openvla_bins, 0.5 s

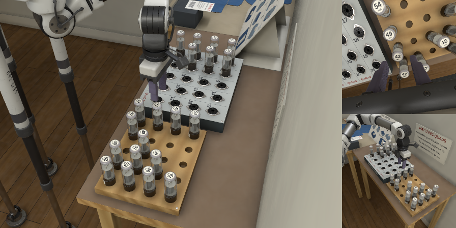R -35 -64 1057, 2 72 69, -40 64 -66, 42. Base. Camera 861, -1 -72 -69

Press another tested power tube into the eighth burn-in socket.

94 197 74 126 134 132 98 128 128 128
